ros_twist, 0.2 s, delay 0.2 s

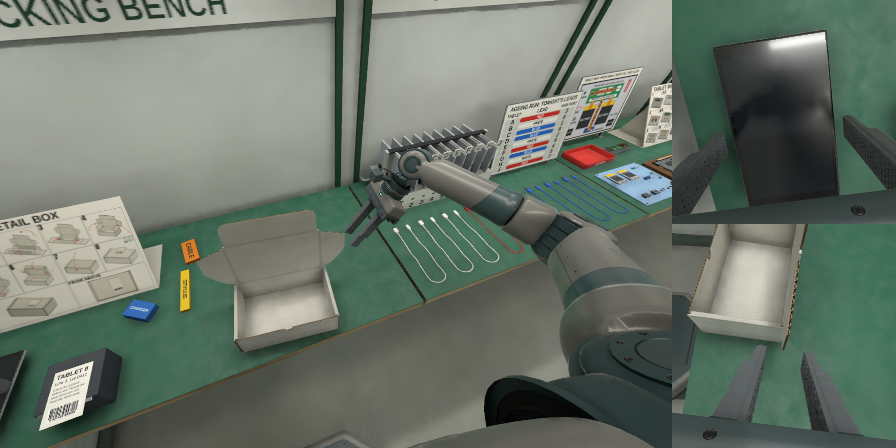R 600 -246 192, 4 57 -82, 100 -9 -2, 39. L 546 703 64, 0 0 -100, 2 -100 0, 128. Base. Camera 131 -26 774, 65 -24 -72, -34 -94 0

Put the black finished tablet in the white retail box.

right_twist: {linear: {x: 0.000, y: 0.000, z: 0.000}, angular: {x: 0.00, y: 0.00, z: 0.00}}
right_gripper: {position: 0.039}
left_twist: {linear: {x: -0.002, y: 0.011, z: -0.059}, angular: {x: -0.18, y: -0.04, z: 0.00}}
left_gripper: {position: 0.128}
cmd_vel: {linear: {x: 0.000, y: 0.000}, angular: {z: 0.00}}
